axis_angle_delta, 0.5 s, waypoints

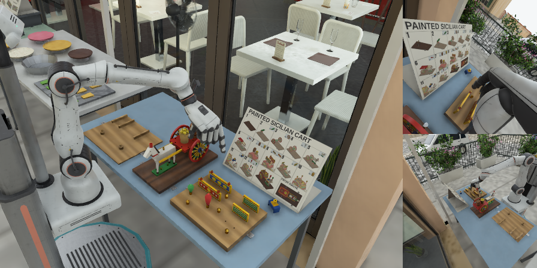R 543 -233 186, 0 1 -100, 35 -94 -1, 98, tips 21 -14 175, 21 147 176, 9 62 106, -14 57 93, -30 56 85. Base. Camera -170 -1114 1048, 50 64 -59, 80 -59 3

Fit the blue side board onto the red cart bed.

position: 0.4 -9.9 -9.6; rotation: -0.05 0.00 -1.00 11.8; thumb: 0.0 0.0 0.0; index: 0.0 -0.1 0.0; middle: 0.0 0.0 0.0; ring: 0.0 0.0 0.0; little: 0.0 0.0 -0.1
base: 0.0 0.0 0.0
